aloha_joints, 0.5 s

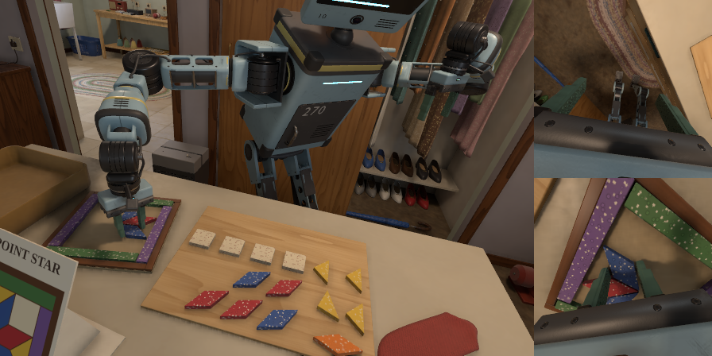R joints 117 115 -113 96 -93 69 -31, 210 -685 811, -1 0 -100, 23 -97 0, 42. L joints 122 35 -65 114 107 -113 83, 406 149 1112, 0 0 -100, 0 -100 0, 110. Torso joints 413. Base. Camera 859 -741 1362, -69 49 -53, 52 85 11
[2.135, 0.619, -1.140, 1.991, 1.874, -1.974, 1.455, 1.00, 2.050, 2.001, -1.965, 1.671, -1.628, 1.208, -0.546, 0.38, 0.413, 0.000, 0.000, 0.000]

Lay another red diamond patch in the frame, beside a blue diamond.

[2.126, 0.621, -1.145, 1.994, 1.868, -1.969, 1.453, 1.00, 2.106, 1.881, -1.924, 1.686, -1.637, 1.309, -0.611, 0.46, 0.416, 0.000, 0.000, 0.000]
